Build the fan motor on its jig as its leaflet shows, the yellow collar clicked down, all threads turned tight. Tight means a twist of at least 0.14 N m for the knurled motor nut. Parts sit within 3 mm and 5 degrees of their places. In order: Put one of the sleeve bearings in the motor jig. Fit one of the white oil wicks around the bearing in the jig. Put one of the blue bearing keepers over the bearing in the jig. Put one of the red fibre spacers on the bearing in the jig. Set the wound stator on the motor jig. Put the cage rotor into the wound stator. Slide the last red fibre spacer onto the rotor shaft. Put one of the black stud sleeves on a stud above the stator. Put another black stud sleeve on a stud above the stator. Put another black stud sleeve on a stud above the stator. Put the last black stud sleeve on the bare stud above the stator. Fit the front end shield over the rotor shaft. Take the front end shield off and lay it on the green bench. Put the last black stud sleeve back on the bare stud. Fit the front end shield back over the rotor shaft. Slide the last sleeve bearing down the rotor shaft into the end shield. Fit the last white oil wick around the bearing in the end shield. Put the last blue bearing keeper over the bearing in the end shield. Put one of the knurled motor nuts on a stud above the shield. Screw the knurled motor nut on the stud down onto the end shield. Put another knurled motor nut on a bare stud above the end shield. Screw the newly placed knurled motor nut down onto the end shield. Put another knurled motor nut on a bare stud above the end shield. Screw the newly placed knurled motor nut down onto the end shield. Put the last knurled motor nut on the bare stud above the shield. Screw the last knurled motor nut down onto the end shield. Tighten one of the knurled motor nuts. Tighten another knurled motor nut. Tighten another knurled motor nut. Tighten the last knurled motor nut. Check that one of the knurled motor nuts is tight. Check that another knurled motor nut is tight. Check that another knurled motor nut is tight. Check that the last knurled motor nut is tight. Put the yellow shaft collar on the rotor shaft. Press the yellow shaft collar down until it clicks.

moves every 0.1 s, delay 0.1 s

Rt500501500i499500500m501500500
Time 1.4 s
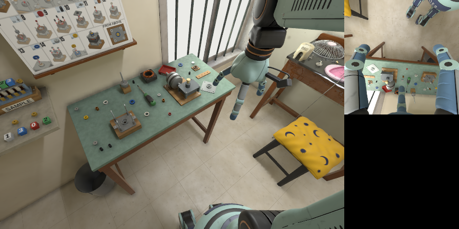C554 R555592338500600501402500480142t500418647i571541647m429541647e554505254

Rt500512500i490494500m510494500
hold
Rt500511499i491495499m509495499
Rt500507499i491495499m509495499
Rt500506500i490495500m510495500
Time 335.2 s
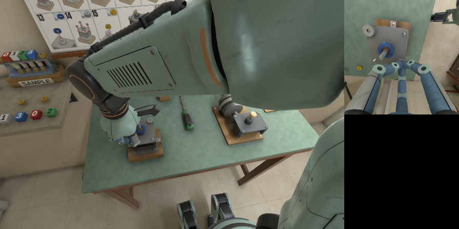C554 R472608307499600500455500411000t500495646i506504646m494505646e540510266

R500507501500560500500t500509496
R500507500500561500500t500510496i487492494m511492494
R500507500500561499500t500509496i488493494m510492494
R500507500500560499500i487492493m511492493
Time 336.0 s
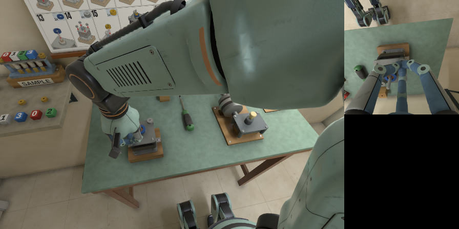C554 R472608307499600501420499560000t500495646i507503646m494505646e540510266

R499509500500561500500
R499509501500560500500
R499509501500561500500
R499509501500561500500m511492493
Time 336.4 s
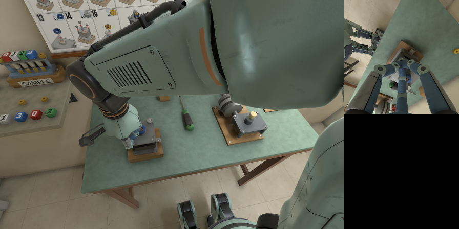C554 R472608307499600500496500600000t500495646i506503646m495505646e540510266

R499509501500560500500
R499510500500561499500
R499510500500560499500
R499510501500560500500
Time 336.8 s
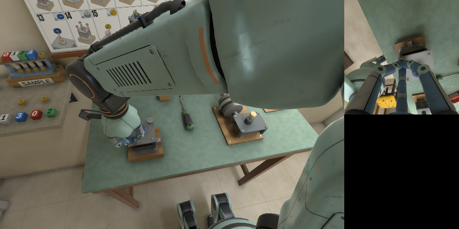C554 R472608307500600500574500567000t500495646i506503646m495505646e540510266

R500510501500561500500
R499510501500561499500
R499510501500556499500
R500510500500536499500
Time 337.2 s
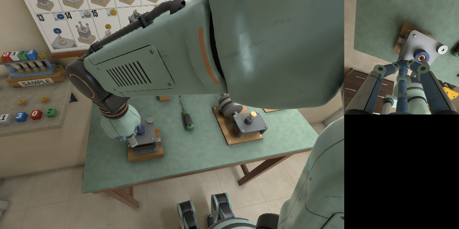C554 R472608307499600500599501488000t500495646i507503646m495506646e540510266

R500510500500514499500
hold
hold
R501499500t500509495
